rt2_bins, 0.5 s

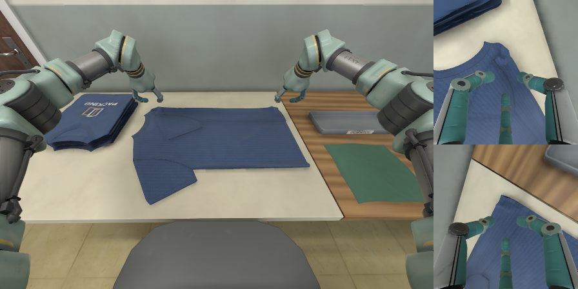R 743 -287 931, 47 0 -88, -88 0 -47, 45, tips 0 -30 147, 27 15 146, -26 16 147. L 747 270 930, 47 0 -88, 88 -1 47, 45, tips 0 31 146, 26 -15 146, -26 -15 146. Base. Head 0 45. Camera 109 0 1285, 70 0 -71, 0 -100 0

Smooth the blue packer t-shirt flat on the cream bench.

0 117 128 128 128 135 128 205 128 136 126 119 123 125 137 123 125 111 123 128 126 135 137 210 128 119 126 117 135 124 139 135 124 128 128 128 128 128
